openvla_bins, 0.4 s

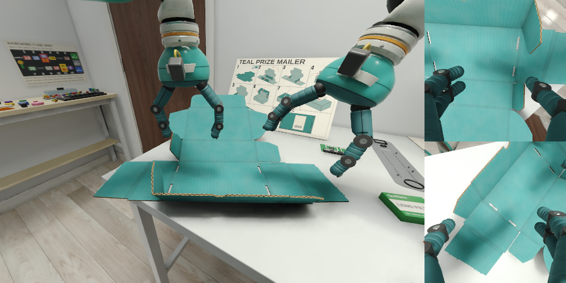R 160 2 278, -44 81 39, -63 -59 51, 112, tips 0 -65 145, 12 64 147, -12 63 147. L -45 -24 322, 4 89 45, -100 3 3, 84, tips 0 51 146, 12 -50 146, -12 -50 147. Base. Head -3 27. Camera 250, 0 -89 -45

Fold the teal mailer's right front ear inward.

137 147 124 80 161 198 226 128 128 128 128 128 128 128 128 128 146 169 149 128 125 136 170 128 128 128 128 128 128 128 128 128 128 128 128 128 128
